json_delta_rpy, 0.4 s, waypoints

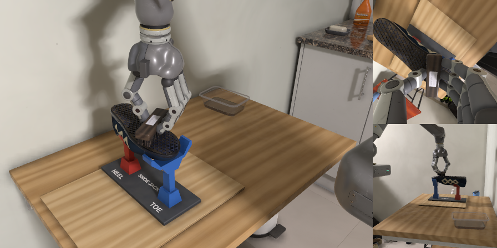R 521 275 239, 6 0 -100, -81 -59 -5, 28, tips 0 -30 175, 30 22 178, 0 21 178, -30 20 178. Base. Camera -43 613 588, 70 -52 -49, -60 -80 -1

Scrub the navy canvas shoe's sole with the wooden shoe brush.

{"arm": {"position": {"x": -84.1, "y": -13.9, "z": -18.9}, "rotation": {"roll": -0.5, "pitch": -5.8, "yaw": 0.1}, "grip": 0.09, "thumb": {"thumb_x": 0.0, "thumb_y": 23.6, "thumb_z": -8.1}, "index": {"index_x": 0.0, "index_y": -11.2, "index_z": -4.0}, "middle": {"middle_x": 0.0, "middle_y": -14.1, "middle_z": -5.3}, "ring": {"ring_x": 0.0, "ring_y": -13.7, "ring_z": -4.8}}, "base": {"forward": 0.2, "left": 0.0, "turn_left": 0.0}}
